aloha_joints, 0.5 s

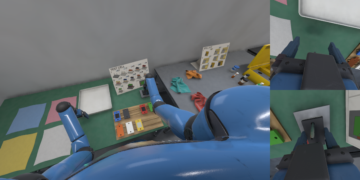R joints 10 29 62 0 -91 -96, 596 -309 847, 0 0 -100, 100 -7 0, 56. L joints 17 9 102 0 -111 -18, 464 336 907, 0 0 -100, -1 -100 0, 94. Torso joints 741. Base. Head -17 54. Camera 99 -21 1657, 56 -17 -81, -30 -95 0
[0.305, 0.155, 1.779, 0.000, -1.931, -0.315, 1.00, 0.180, 0.503, 1.074, 0.001, -1.581, -1.681, 0.59, 0.741, 0.000, 0.000, 0.000, -0.302, 0.951]

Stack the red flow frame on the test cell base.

[0.304, 0.155, 1.779, 0.000, -1.931, -0.314, 1.00, 0.180, 0.504, 1.076, 0.002, -1.586, -1.682, 0.80, 0.741, 0.000, 0.000, 0.000, -0.303, 0.951]
